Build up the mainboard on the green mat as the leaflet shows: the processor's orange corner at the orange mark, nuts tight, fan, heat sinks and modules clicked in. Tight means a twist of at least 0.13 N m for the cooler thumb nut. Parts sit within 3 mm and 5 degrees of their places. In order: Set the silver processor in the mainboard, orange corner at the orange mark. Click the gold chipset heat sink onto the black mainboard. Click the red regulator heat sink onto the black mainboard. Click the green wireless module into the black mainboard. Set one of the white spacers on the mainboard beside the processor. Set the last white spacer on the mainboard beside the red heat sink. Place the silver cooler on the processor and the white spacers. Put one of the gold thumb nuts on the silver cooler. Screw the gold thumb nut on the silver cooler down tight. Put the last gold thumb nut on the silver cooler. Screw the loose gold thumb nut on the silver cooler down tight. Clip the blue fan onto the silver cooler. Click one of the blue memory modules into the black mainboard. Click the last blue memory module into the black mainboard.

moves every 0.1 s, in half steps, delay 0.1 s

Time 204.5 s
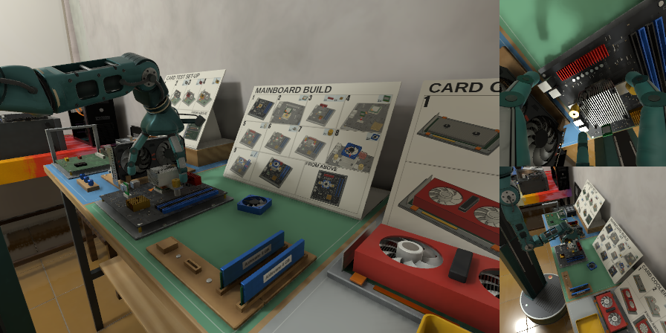C517 R445550408494600505475504403146t500418653i570541653m429541653e406497333

R489502473
R479504476
R474502487
R471500493
R473500491i494496503
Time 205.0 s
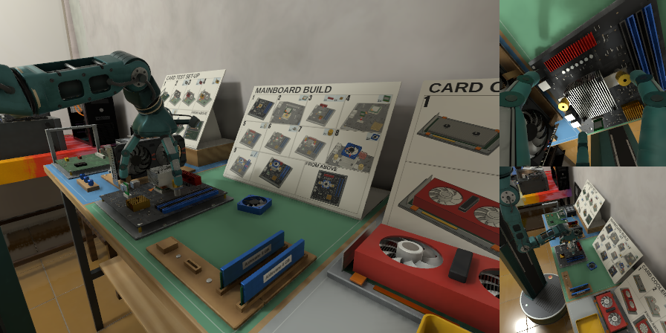C517 R443550403495600506475505403148t500418653i575543651m429541653e403497328

R484500486i492496503
R526500485i496498502
R562500495i499500500
R548500533i501501499
R512500565
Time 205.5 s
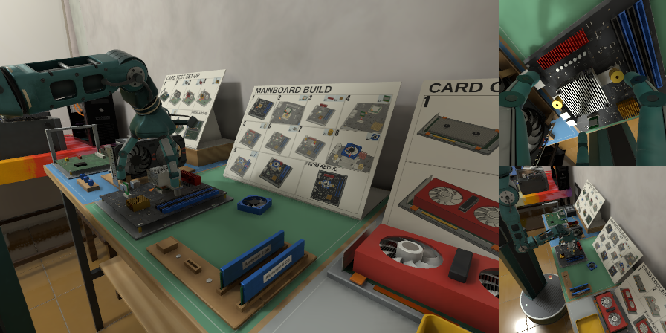C517 R445549400494600506475505403145t500418653i569540653m429541653e402497328

R487500546
R484498504
R487498477
R493498473
R489502473i501500500
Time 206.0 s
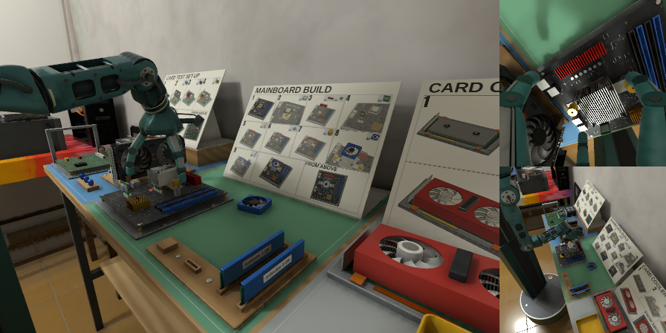C517 R445549407495600506475505403146t500418653i570540652m429541653e406497332

R479504476
R472502487
R471500493i496497502
R473500489i493496503
R484500484i492495504
